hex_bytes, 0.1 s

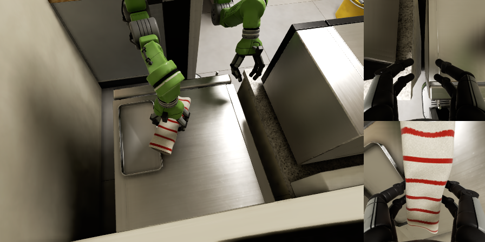R -37 656 320, 1 100 0, 97 -1 -25, 62, tips 18 -38 146, 18 40 147, -18 36 146, -18 -42 146. L 263 648 525, 7 87 -50, -99 0 -15, 43, tips 18 30 147, 18 -30 147, -18 -30 146, -18 30 147. Base. Camera 743, 0 90 44, 100 0 0

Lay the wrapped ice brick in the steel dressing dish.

7CF7888188157FB713A0D800800800800800800800800800800800800800800800800800800A77800800800800800800800800800800800800800800800
